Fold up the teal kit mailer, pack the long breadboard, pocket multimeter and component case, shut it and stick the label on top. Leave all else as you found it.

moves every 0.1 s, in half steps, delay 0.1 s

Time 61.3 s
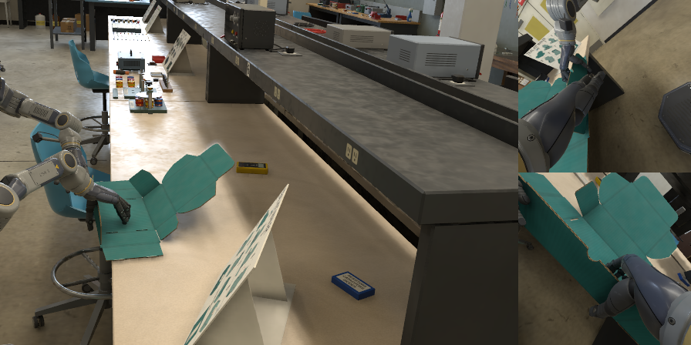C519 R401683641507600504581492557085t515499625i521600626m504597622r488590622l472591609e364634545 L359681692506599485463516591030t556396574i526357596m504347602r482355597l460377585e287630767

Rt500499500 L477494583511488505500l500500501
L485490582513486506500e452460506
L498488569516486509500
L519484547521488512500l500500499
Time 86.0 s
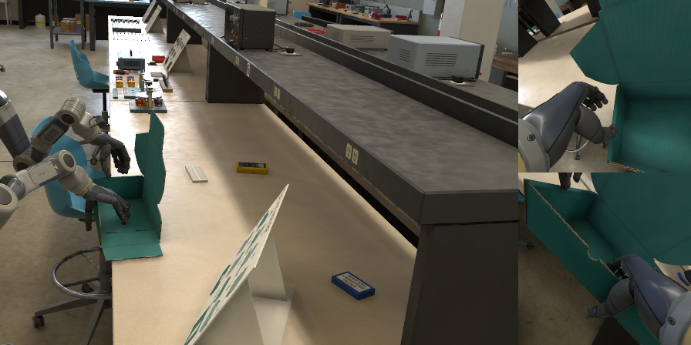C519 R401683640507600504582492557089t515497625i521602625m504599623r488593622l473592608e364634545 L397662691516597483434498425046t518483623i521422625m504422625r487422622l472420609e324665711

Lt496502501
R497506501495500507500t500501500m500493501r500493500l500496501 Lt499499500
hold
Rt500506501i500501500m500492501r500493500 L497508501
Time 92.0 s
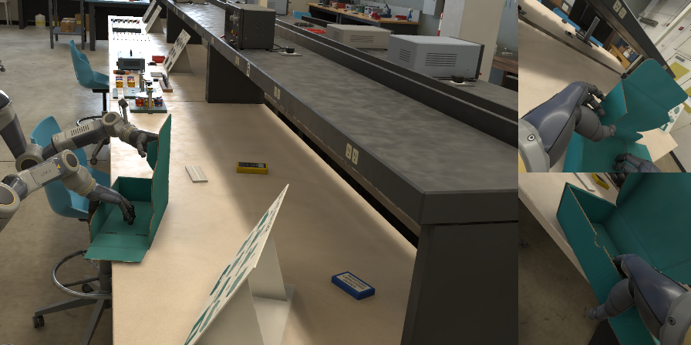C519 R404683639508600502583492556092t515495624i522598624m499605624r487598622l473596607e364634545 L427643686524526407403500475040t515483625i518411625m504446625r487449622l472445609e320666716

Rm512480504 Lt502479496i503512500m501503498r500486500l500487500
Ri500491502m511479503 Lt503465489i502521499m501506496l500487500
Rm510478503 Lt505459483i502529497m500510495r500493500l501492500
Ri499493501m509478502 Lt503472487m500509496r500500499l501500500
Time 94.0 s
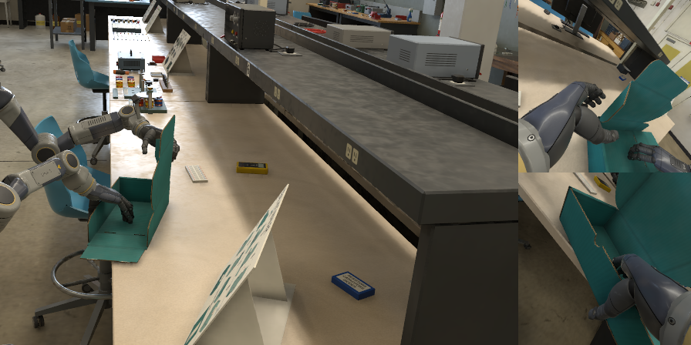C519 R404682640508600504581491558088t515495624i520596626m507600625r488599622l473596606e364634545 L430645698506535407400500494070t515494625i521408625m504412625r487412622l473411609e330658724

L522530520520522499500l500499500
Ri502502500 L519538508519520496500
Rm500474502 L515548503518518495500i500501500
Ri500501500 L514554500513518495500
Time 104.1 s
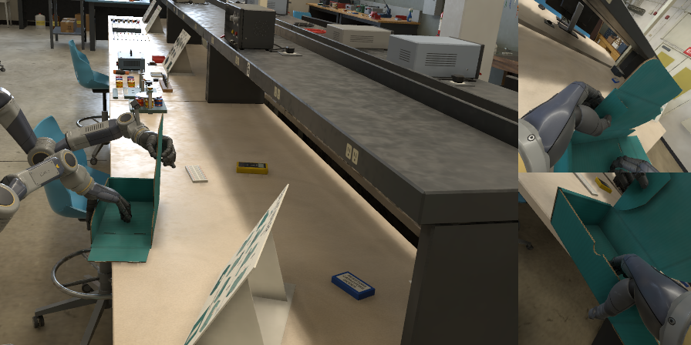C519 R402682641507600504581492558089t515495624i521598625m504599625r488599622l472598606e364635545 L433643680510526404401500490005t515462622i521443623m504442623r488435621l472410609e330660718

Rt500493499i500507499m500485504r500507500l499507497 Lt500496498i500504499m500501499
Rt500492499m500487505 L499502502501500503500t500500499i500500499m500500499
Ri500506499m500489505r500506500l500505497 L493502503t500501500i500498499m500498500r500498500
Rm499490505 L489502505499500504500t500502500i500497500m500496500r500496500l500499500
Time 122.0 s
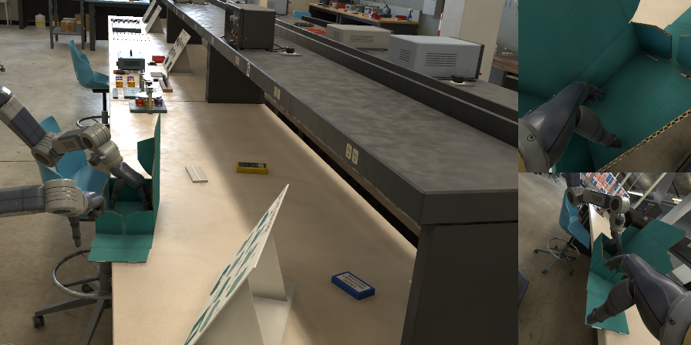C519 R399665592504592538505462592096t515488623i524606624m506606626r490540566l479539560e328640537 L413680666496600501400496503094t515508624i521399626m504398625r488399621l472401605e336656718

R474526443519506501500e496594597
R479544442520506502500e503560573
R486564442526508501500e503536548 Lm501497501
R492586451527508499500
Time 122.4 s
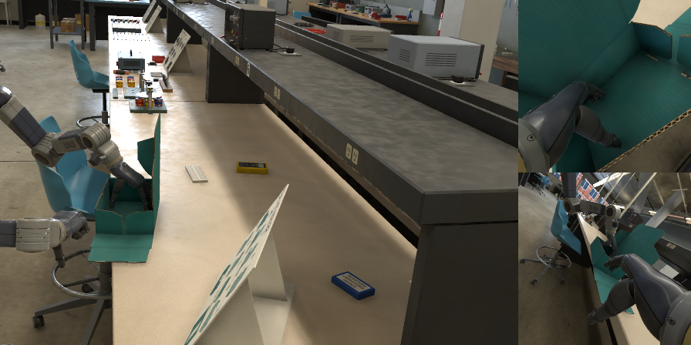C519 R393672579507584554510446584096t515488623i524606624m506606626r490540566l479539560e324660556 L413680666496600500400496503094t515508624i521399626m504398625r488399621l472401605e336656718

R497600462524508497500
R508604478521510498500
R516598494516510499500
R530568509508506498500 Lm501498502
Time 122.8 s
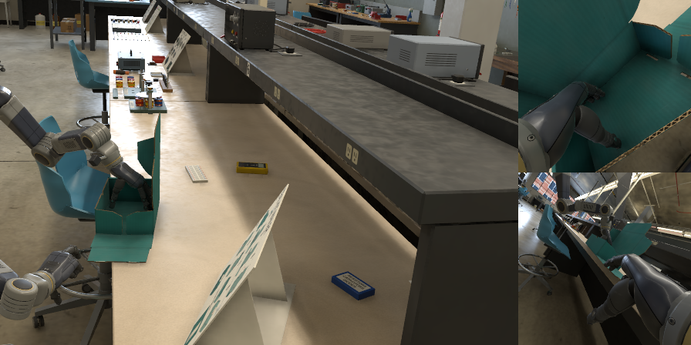C519 R394693573514572568514430570096t515488623i524606624m506606626r490540566l479539560e326663561 L413681666496600501400496503094t515508624i521399626m504398625r488399621l472401605e336656718

R545532519
R550508522e528492490
R545494523e522492493
R531470519494498501500e507496497
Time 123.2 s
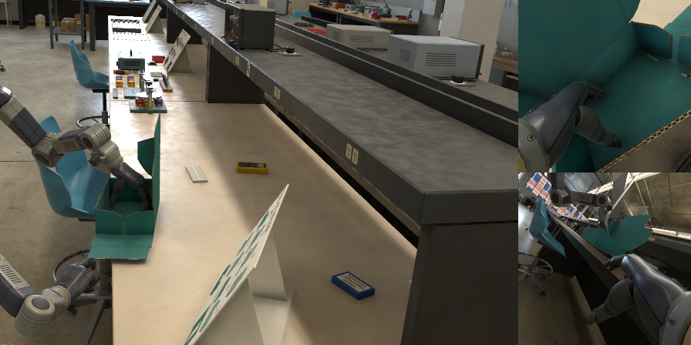C519 R403699576515570570515429569096t515488623i524606624m506606626r490540566l479539560e333662559 L413681666496600501400496503094t515508624i521399626m504399625r488399621l472401605e336656718

R514444515492496502500m501500499e491500499
R506430519486494503500e485500497
R508426527481492504500e490498493
R514430536475490505500e502492487
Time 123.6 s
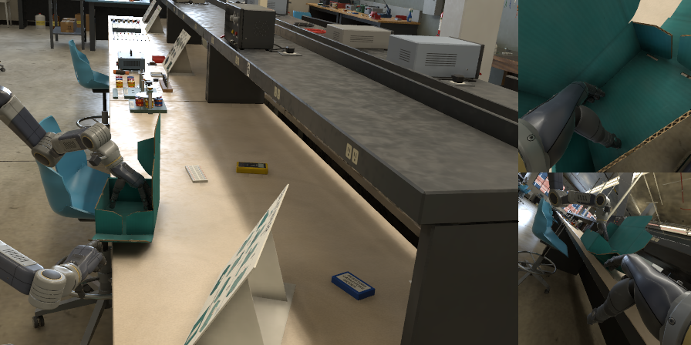C519 R406687580511576564513435575096t515488623i524606624m507606625r490540566l479539560e333661559 L413681666496600501400496503094t515508624i521399626m504399625r488399621l472401605e336656718

R518436544469488506500e515484481
R523442552466488503500m499501500e528478478
R526450557467488502500e536468469
R532456563470486501500e552462467
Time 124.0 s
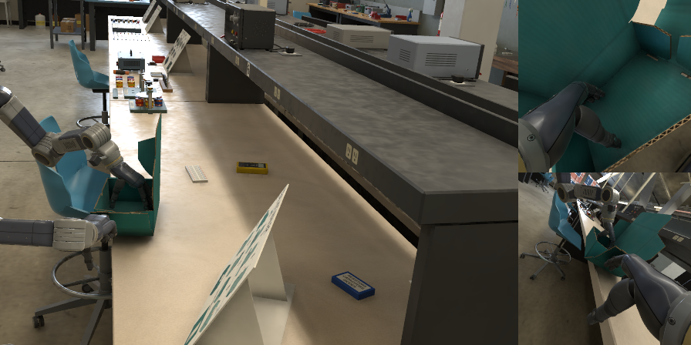C519 R409674589504589545508455589096t515488623i524606624m507606625r490540566l479539560e336658555 L413681666496600501400496503094t515508624i521399626m504399625r488399621l472401605e336656717

R536462568474484502500m500501500e567460476
R538468568483482500500e576462489
R540474562490482500500m500502500e576464499
R528476558496486499500e557474505
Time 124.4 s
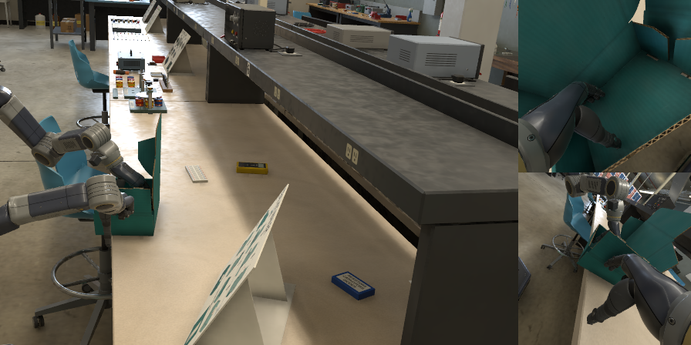C519 R417666602499596529496471596096t515488623i524606624m507606625r490540566l479539560e350649549 L413681666496600501400496503094t515508624i521399626m504399625r488399621l472401605e336656717

R513478555
R501486554
R497496554m499503499 Lm501497502
R496502541m499507499
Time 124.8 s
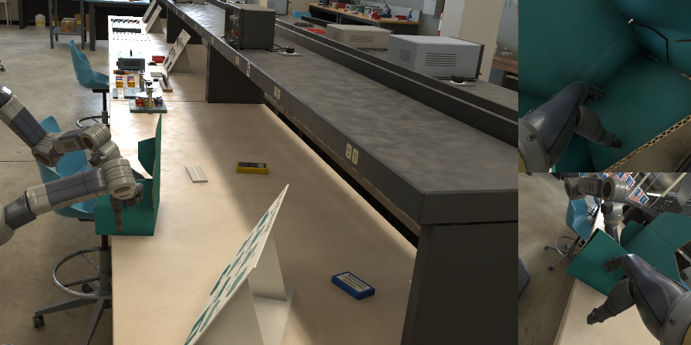C519 R419662613498596528492472596096t515488623i524600626m506600626r490540566l479539560e359646551 L413680666496600501400496503094t515508624i521399626m503399625r488399621l472401605e336656717

R497504522500498500500i500505499m500510499
Rm500511499 Lm502498502
R501506503m500509499
Ri500499500
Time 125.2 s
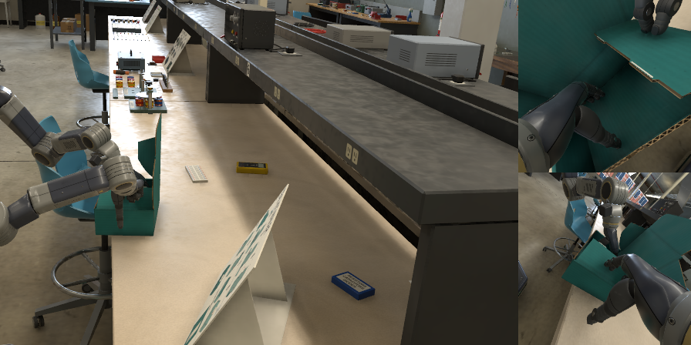C519 R419662617498596528491472595096t515488623i524607624m506607625r490540566l479539560e360646553 L413680666496600501400496503094t515508624i521399626m504399625r488399621l472401605e336656718

Rm501498500
Ri499500500
Rm500497500r500497509l501499504
Ri498500500m499498501r499505534l501499522 Lm501497503
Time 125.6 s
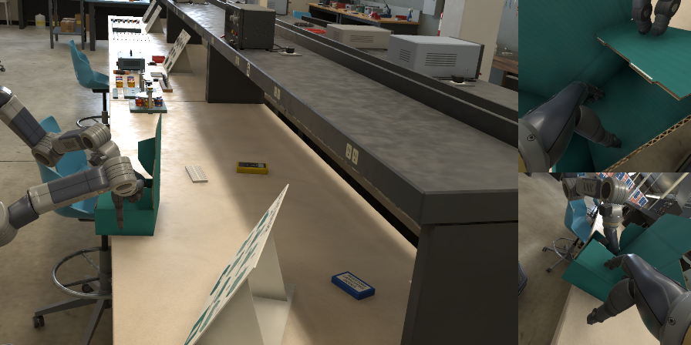C519 R419662618498596529491471595096t515488623i524606624m506608624r490540567l479539560e360647553 L413681666496600501400496503094t515508624i521399626m504399625r488399621l472401605e336656718

Ri498499500m498498501r496536553l497520545
Rr498564544l491553542
Rl492563520 Lm501497502
Rl493546498
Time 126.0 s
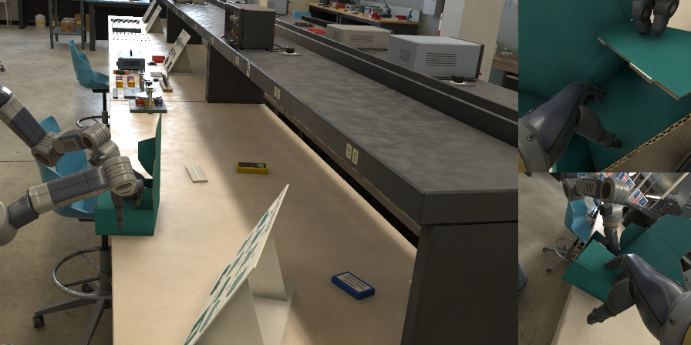C519 R419662618498596529491471595096t515488623i521605624m505608625r488583623l474572609e360647553 L413680666496600501400496503094t515508624i521399626m504399626r488399621l472401605e336656718

Rr500514498l501518494 Lm501497501
Rm499497501
Rl502502499
hold
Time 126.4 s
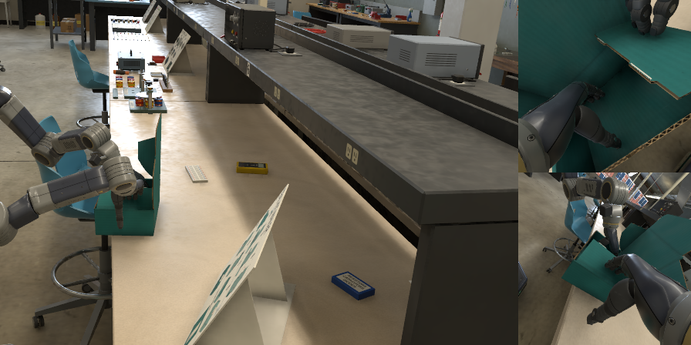C519 R419662618498596529490471595096t515488623i521605624m505608625r487606622l473602603e360647553 L413680666496600501400496503094t515508624i521399626m504398626r488399621l472401605e336656718

Rm499496501r500501500l499502499
Rm499496501
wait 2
Lm500498501
hold
Rt500507501i500496501m499495500r500497500l500499501
R502504501t500510502i500490502m500494500r500495500l500497502
R502502504t500510501i500491501
R500498507t500507500i500494500m500494500r500495500l501497502 Lm501498502
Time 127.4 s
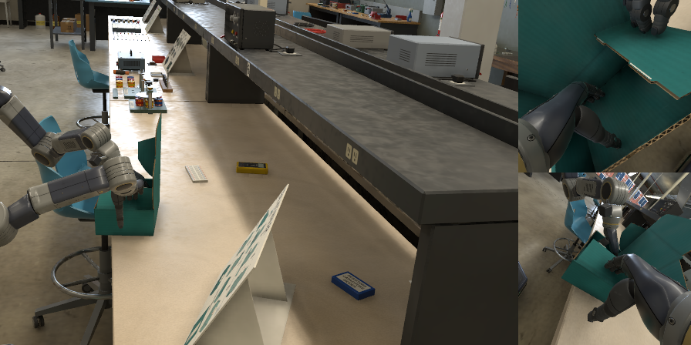C519 R419662618498596529491471595095t515493624i521601625m503604625r487604622l471603603e360647553 L413681666496600501400496503094t515508624i521399626m504398625r488399621l472401605e336656717

R499496512t500505500i500496500m500494501r500495500l501496502
R499496516t500506500i500495500m500494500r500495500
R498496518t500507500i500494500m500494500r500495500
R499500519t500506500m500495500r500495500l500497501
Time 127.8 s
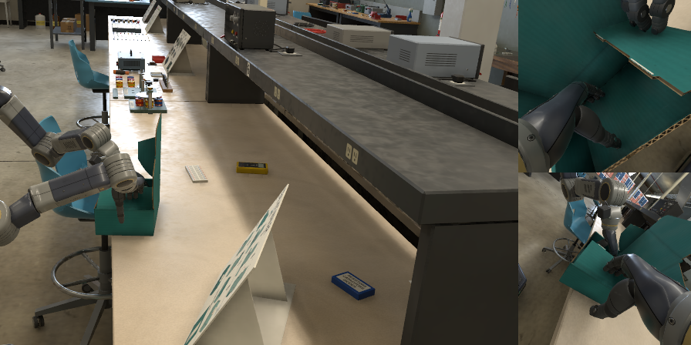C519 R419661620498596528491471595078t515501624i521593625m504596625r487598622l472599605e361646553 L413681666496600501400496503094t515508624i521399626m504399625r488399621l472401605e336656718

R499504519502500501500t500506500i500495500m500495500r500495500l500497501
R499510519506500502500t500505500i500495500m500495500r500495500
R499516519509500501500t500505500i500495500m500495500r500495500l500495502
R499522516512500501500t500504500i500495500m500495500r500495500l500488503e488516506
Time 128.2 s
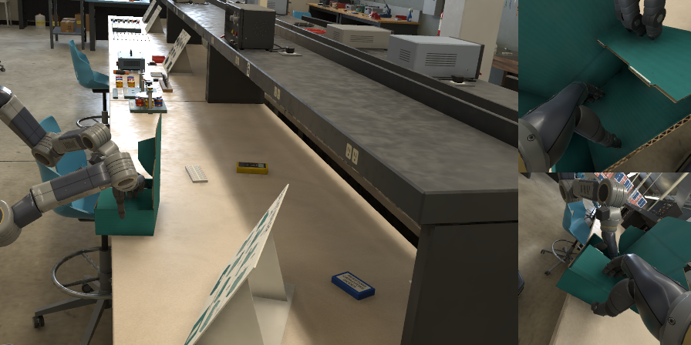C519 R418661624497595531491469595063t515509624i521585625m504588625r488592622l473595607e361648555 L413681666496600501400496503094t515508624i521399626m504399625r488399621l472401605e336656717

R499524516512500501500t500504500i500495500m500495500r500495500
R500522514t500504500i500495500m500495500r500495500l500492501 Lm501498503
R500518514t500504500i500495500m500495500r500495500l500496500
R501516513496500499500t500503500i500496500m500496500r500495500l500496500
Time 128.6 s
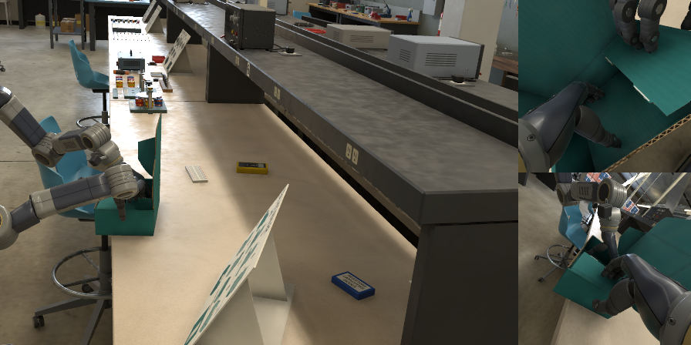C519 R418665627496593538491462592051t515514624i521578625m504582625r488586622l472583609e359651557 L413681666496600501400496503094t515508624i521399626m504399625r488399621l472401605e336656718

R501514513491500499500t500503500i500499500m500495500r500495500l500496500
R501514513488500499500t500503500i500502500m500496500r500495500l500496500
R501514513487500498500t500504500m500496500r500495500l500496500
R500514510484500499500t500504500m500501500r500495500l500496500
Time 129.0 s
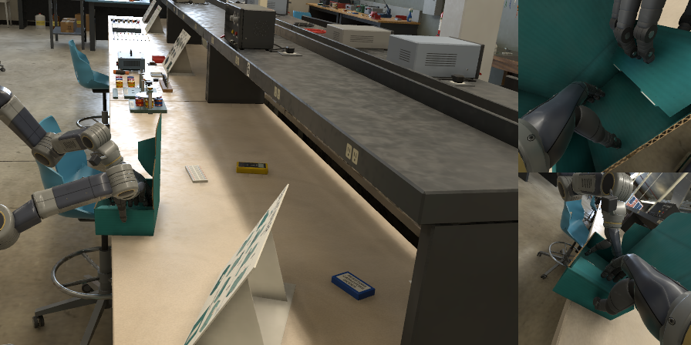C519 R417668630497594533491467594044t515517624i521575625m504576625r488579622l472578609e360651557 L413680666496600501400496503094t515508624i521399626m504399626r488399621l472401605e336656718

R500516507484500499500t500507499i500496500m500499500r500493500l500496500
R500524507484500499500 Lm501498501
R501530506481500499500
R500532507480500498500
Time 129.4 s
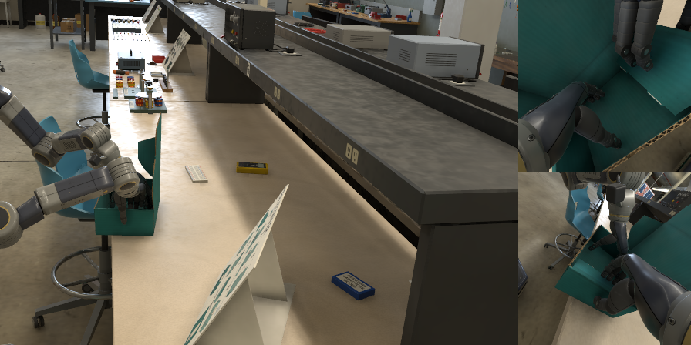C519 R417671630498598522491478597041t515519624i521574625m504576625r488572622l472574609e362649557 L413680666496600501400496503094t515508624i521399626m504399626r488399621l472401605e336656718

R500532507480500498500
R501526506484500499500t501507499r500499500
R499522504488500499500t501509499i500497500m500498500l500498500
R500516500490500500500t501511499i500496500m500497500
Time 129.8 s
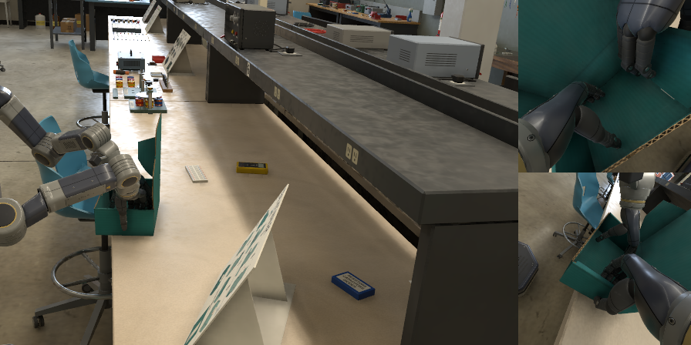C519 R417677630500600507490493599040t515519624i521573625m504575625r488571622l472573609e365648558 L413681666496600501400496503094t515508624i521399626m504399625r488399621l472401605e336656718

R501514498492500502500t501512499i500495500m500497500r500498500l500498500
R501510496494500501500t501512498i500494499m500497500l500498500e502492494
R502508494t501513498i500493499m500496500l500497500 Lm501498502
R500504493t501513497i500493498m500496499r500498500l500497500
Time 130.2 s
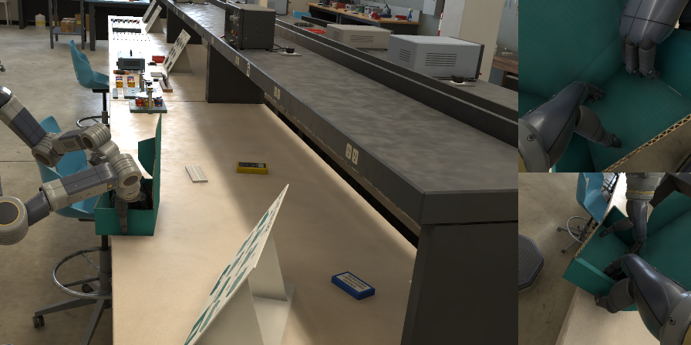C519 R418679629500600501491499600031t515525624i521570625m504571625r488569622l472571609e366646557 L413681666496600501400496503094t515508624i521399626m504399625r488399621l472401605e336656717

R500502493503500499500t501512497i499492498m500496499l500497500
R501500491504500501500t501512497i499490498m500495499r500497499l500497500 Lm501498503
R501500488506500502500t501512497i499489498r500497499
R502498489504500501500t501512497i500488497m500494498
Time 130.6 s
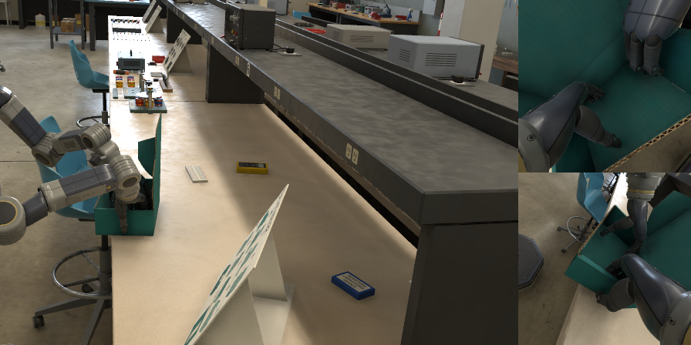C519 R418679628500600503490497600024t515530623i521569625m504570625r488569622l472567609e365647557 L413681666496600500400496503094t515508624i521399626m504399625r488399621l472401605e336656718

R502498489503500499500t502513497i500486497m500492498l501499500
Rt502513496i500485496m501491497r500496499
Rt502514496i500483496l500498500
Rt502515495i499483495m501490497l500498500
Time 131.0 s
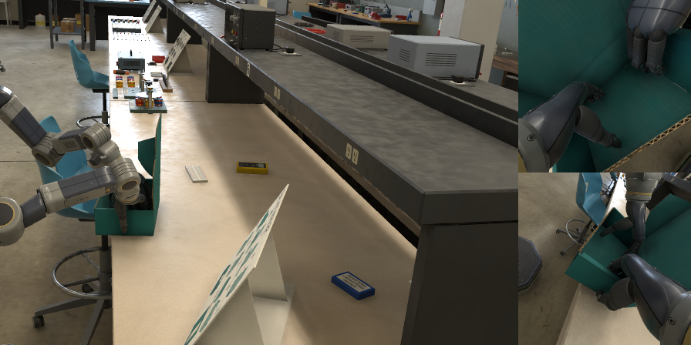C519 R418679627500600505490495599021t515532623i521568625m504569625r487568621l473566609e364647556 L414680666496600500400496503094t515508624i521399626m505399626r488399621l472401605e336656718

Rt502516495i499484495r501496499l500498500 Lm500497501
Rt502517494i499484495m500492498l500498500
Rt502517494i500484495m500492498r500498500 Lm500497501
Rt502518493i500484495m500492498l500498500
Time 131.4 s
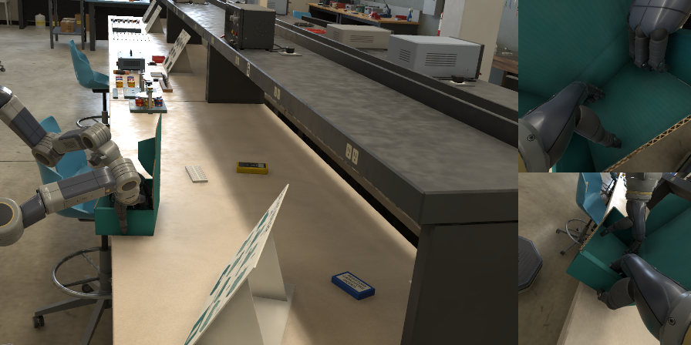C519 R418679626500600505490495599013t515536622i521563625m504564624r488565621l472564609e363647556 L414680666496600501400496503094t515508624i521399626m504399625r488399621l472401605e336656718

Rt502519493i499484495r500499500l500498500
Rt502520492m500493497r500498500l500497500
R499496502t502521492i499486495m500494498l500497500
Rt502518492i500487495
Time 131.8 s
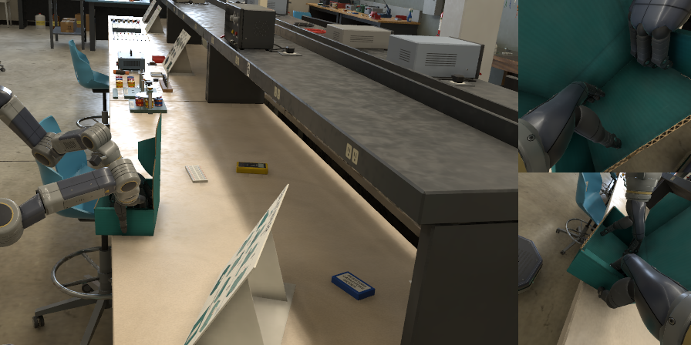C519 R418679626500600505490495599005t515539622i520558624m504559623r488563621l472561609e363647556 L414681666496600501400496503094t515508624i521399626m504399625r488399621l472401605e336656717

Rt501508497i500495498m500498499r500501500l501500500 Lm501497502
Rt500499500i500501500m500501500r500502500l500502500
Rt500498500i500502500m500502500r500503500l500503500
Ri500502500m500502500r500501500l500504500
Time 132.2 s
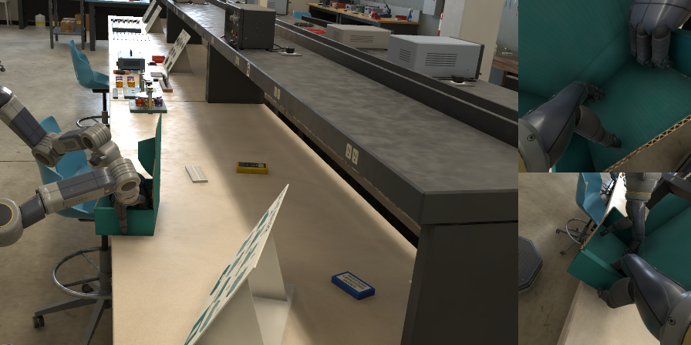C519 R418679626500600505490495599007t515537623i521559624m504560624r488563621l472561610e363647556 L414681666496600501400496503094t515508624i521399626m504399625r488399621l472401605e336656717

hold
Rr500499500l500501500 Lm501497502
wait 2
R501504503t501501499
R501506506
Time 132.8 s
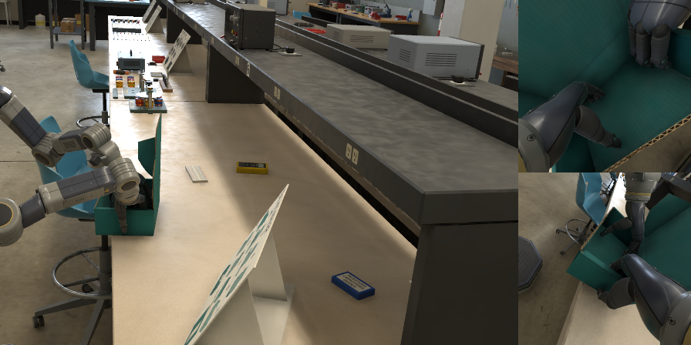C519 R418679626500600505490495599010t515536623i521561624m504561624r488563621l472564610e363647556 L413681666496600501400496503094t515508624i521399626m504399625r488399621l472401605e336656718

R500508507
hold
R499506504t500503499
hold
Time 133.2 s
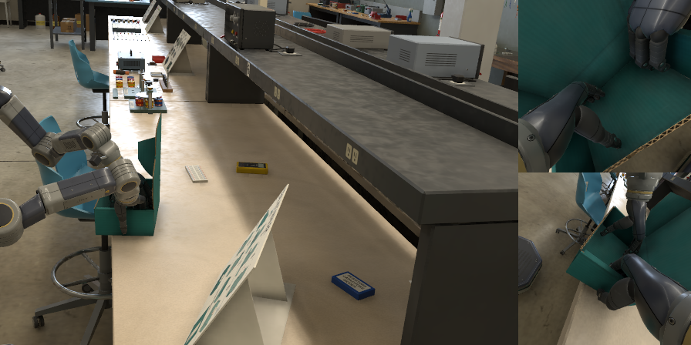C519 R418680626500600505490495599012t515534622i521561624m504561624r488563621l472564610e363648556 L413681666496600501400496503094t515508624i521399626m504399625r488399621l472401605e336656718

Rt500504499 Lm501496503
R501502503t500505499
Rt500496502i500501501m500500502r500499501l500496500
Rt500494502i500498501m500498501r500497501l500494500
Rm500497501l500494500
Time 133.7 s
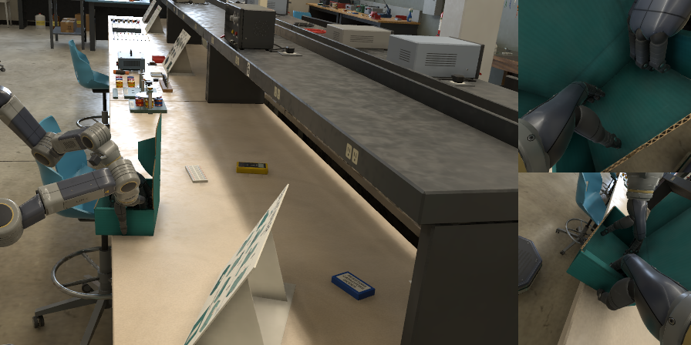C519 R418680627500600505490495599012t515534623i521561625m504561624r488563621l472563610e363648556 L413680666496600501400496503094t515508624i521399626m504399626r488399621l472401605e336656718

Ri500495500m500495500r500495500l500494500 Lm501497501
Ri500495500m500495500r500495500l500495500
Ri500495500m500495500r500495500 Lm500496501
Ri500495500m500495500r500495500
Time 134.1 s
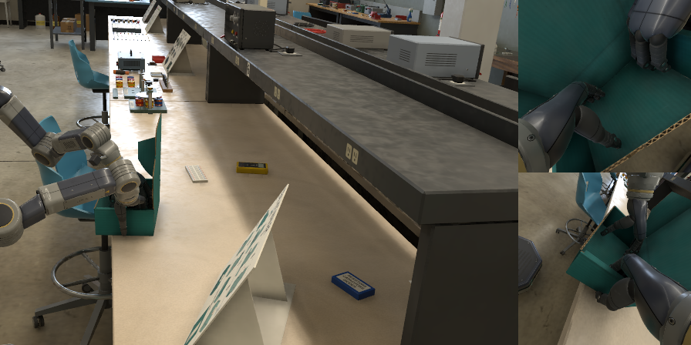C519 R418680627500600505490495599013t515529624i521557625m504557625r488558622l472555610e363648557 L413680666496600501400496503094t515508624i521399626m504399626r488399621l472401605e336656718

Ri500495500m500495500r500495500
Rt501509498i500496498m500499499r500494500l501498499 Lm500497501
Rt502523493i500490495m500496497l501498499
Rt504534485i499483491m501493495r501494497l501497499
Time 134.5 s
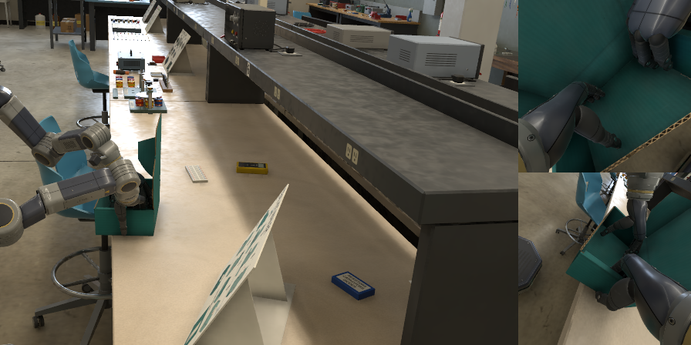C519 R418680627500600505490495599008t515530624i521553626m504553626r488553622l472553610e363648557 L413680666496600500400496503094t515508624i521399626m504398625r488399621l472401605e336656718

Rt505537481i498480489m501490494r501492496
Rt505537481i498479489m501489494
R501498498i499478489
R501496498
R501494498m500489495l501497499
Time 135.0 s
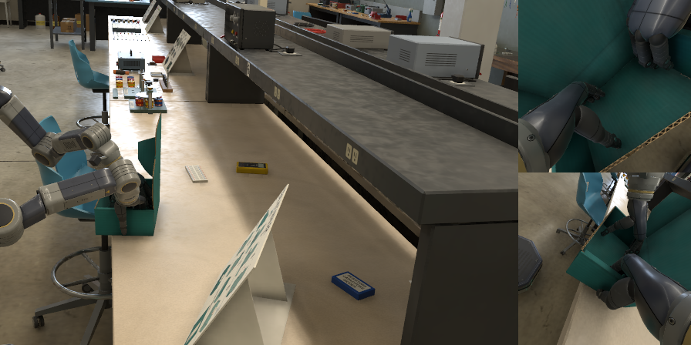C519 R418680627500600505490495599003t516534623i521552625m505553625r487552622l472553609e363648557 L413681666496600500400496503094t515508624i521399626m504399625r488399621l472401605e336656718

R501492498
hold
R501492498
hold
hold
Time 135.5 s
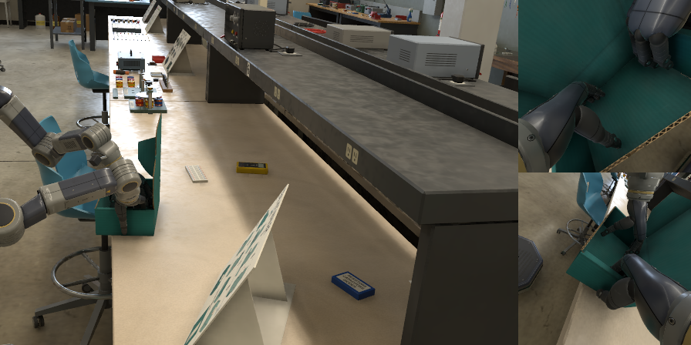C519 R418680627499600505489495599003t515534623i520552625m504552625r487552622l472553609e364648557 L414681666496600500400496503094t515508624i521399626m504399625r488399621l472401605e336656718

hold
R499496497t504534484i499481491m501490495
R499500497t503529488i499484493m501492496
R501504498t502525490i499486494m501493496r502493497
R501508498t502522492i498488495m500494497l501498499 Lm501497502
R499508497t501520493m500495497
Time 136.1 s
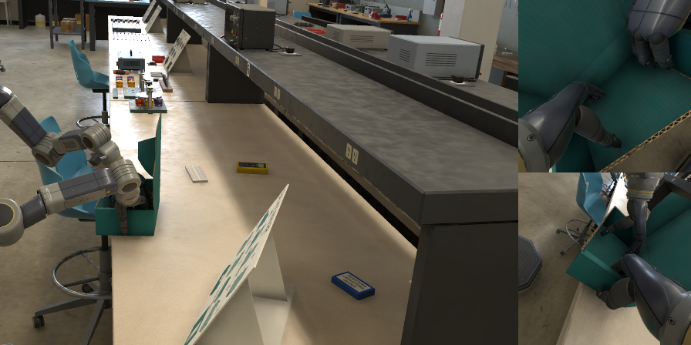C519 R418680627500600505490495599004t515533624i521552625m504552625r487552622l472552609e363648557 L413681666496600500400496503094t515508624i521399626m504398625r488399621l472401605e336656718

Rt502519494i500489496r501494497 Lm500498503
Rt502518494i501490496m501496498
Rt502517494r501495497l501499500
Ri500491496
Rt501516495 Lm500498502
Rt501512497i499493497m500497499r500496498
Rt500504499i500498499m500499499r500499500l500499500
Rt500499500i500501500m500501500r500501500l500501500 Lm500499502
R501506498497502501500t500498500i500502500m500502500r500502500l500502500
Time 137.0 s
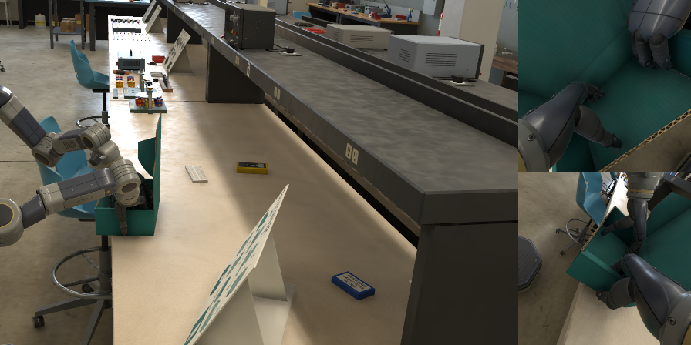C519 R418680627500600505490495599005t515533624i521552625m504553625r487553622l472553610e363648557 L413680666496600500400496503094t515508624i521399626m504398626r488399621l472401605e336656718

R501504498494502501500t500497500i500503500m500503500r500503500l500503500
R500502500494500501500t500496500i500504500m500504500r500504500l500503500
R500500500496500499500t500489500i500519500m500514500r500514500l500519499
R499498502496500499500t500483500i500524499m500517499r501523499l500522500 Lm500499501
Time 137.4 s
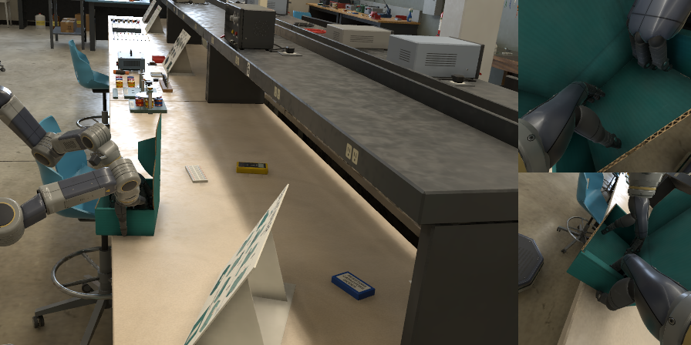C519 R418680627500600502490498600012t515530624i521556626m504556625r487556622l472556610e364647557 L413680666496600501400496503094t515508624i521399626m504398626r488399621l472401605e336656718

R499490502t500487501i500518500m500515500r500518499l500517500
R502462501500500500500t500494500m500511500r500511499l500510499 Lm501499501
R501434498503500499500r500503500e519472486
R501416498504500501500t500501500e522466486
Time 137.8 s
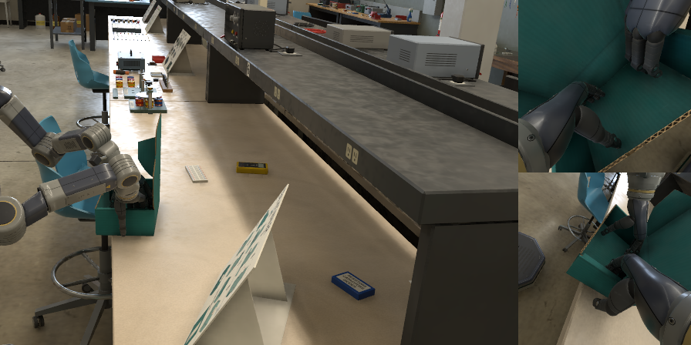C519 R418677626500600501491499600047t515515624i522578626m504574625r487577621l472577610e365646556 L414681666496600501400496503094t515508624i521399626m504399625r488399621l472401605e336656717

R499416494508500503500l500501500e518470488
R501444481515500503500
R504476466520500502500 Lm500499503
R505498465519500501500 Lm500499503
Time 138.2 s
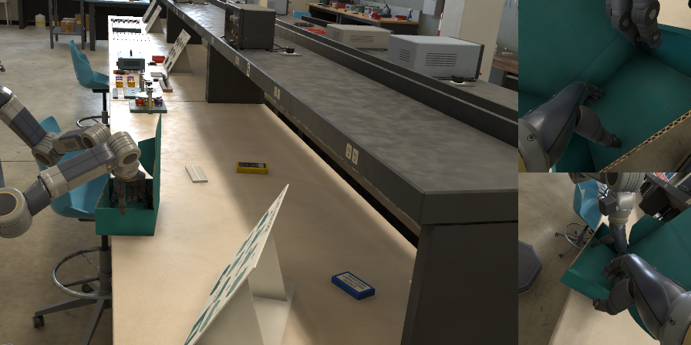C519 R418660624500600507491493599048t515515624i521578626m504578625r488578622l472580609e368640553 L414681666496600500400496503094t515508624i521399626m504399624r488399621l472401605e336656717

R504512473513500502500
R502528487
R501540496
R499538502
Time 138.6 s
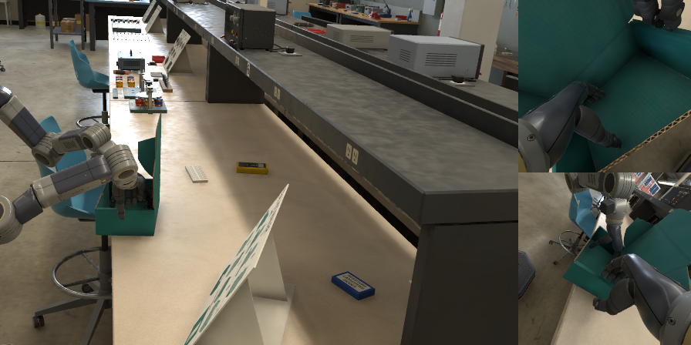C519 R419663619498598518491482598048t515515624i521578626m504578625r488578622l472580609e363644553 L414680666496600501400496503094t515508624i521399626m504399625r488399621l472401605e336656718

R500540500
R501538498i499499500m500500503
Ri499497500m500499504
Lm500502502
